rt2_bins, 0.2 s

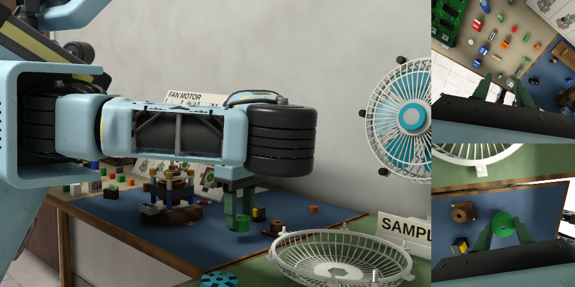R 443 -274 48, 0 0 -100, -99 -13 0, 45. L 402 330 169, 0 1 -100, 35 -94 0, 47. Base. Camera -249 -971 371, 66 73 -17, 75 -66 1

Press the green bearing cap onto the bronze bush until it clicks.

0 127 142 160 128 127 126 174 128 128 128 128 128 128 145 128 128 128
